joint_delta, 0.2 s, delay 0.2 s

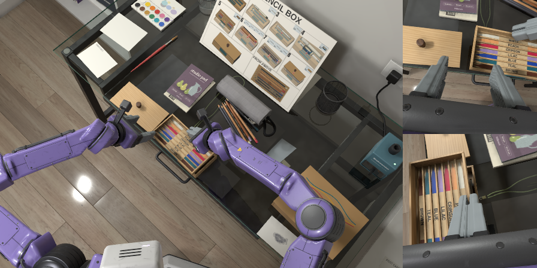R joints 108 13 57 86 105 25 -6, 577 94 824, 31 59 -74, 89 -46 0, 3. L joints 120 77 58 126 62 54 13, 524 237 879, 57 -30 -76, -46 -89 1, 63. Torso joints 627. Base. Camera 98 -81 2058, 36 11 -93, 31 -95 1

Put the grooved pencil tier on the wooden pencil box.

R465511505481503497465497 L500501500500500500500500 B500500500
